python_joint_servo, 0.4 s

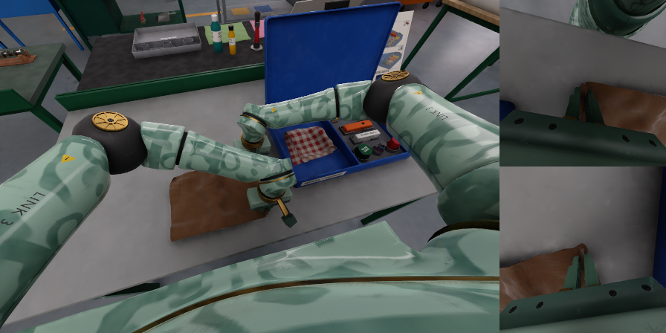R joints 82 27 -106 90 -124 77 46, 464 -109 14, 0 6 -100, 0 -100 -6, 8. L joints 86 -15 -118 88 -122 80 -96, 296 -112 14, 1 4 -100, 1 100 4, 11. Torso joints 354. Base. Head -15 58. Camera 126 -18 556, 52 -14 -85, -26 -97 0
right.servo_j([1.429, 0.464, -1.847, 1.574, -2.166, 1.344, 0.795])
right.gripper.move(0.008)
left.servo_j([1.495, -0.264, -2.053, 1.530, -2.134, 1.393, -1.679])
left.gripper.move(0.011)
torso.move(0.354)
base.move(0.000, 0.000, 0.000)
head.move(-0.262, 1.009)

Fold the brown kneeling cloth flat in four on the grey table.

right.servo_j([1.420, 0.450, -1.846, 1.563, -2.175, 1.341, 0.817])
left.servo_j([1.493, -0.251, -2.058, 1.538, -2.130, 1.386, -1.691])
left.gripper.move(0.006)
head.move(-0.260, 1.007)
